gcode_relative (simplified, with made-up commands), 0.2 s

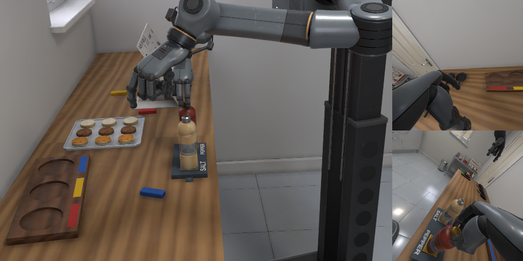R 428 -99 1037, -1 -1 -100, 41 91 -1, 17, tips 16 30 123, 25 64 125, 6 63 124, -13 42 57. L 601 338 1221, 7 -19 -98, -91 -42 2, 46, tips 17 -4 124, 27 -88 125, 6 -44 75, -13 -40 66. Base. Camera 751 1391 1610, -21 -89 -41, -97 25 -6

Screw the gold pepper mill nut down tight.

T1 G91 G1 X-0.5 Y-0.5 Z-0.2 A0.1 B0.0 C-19.4 S1.8
T1 M100 (thumb) -0.3 -1.3 0.1
T1 M100 (ring) -0.2 1.2 -1.0
T2 G91 G1 X0.0 Y0.0 Z0.0 A0.0 B0.0 C0.0 S45.6
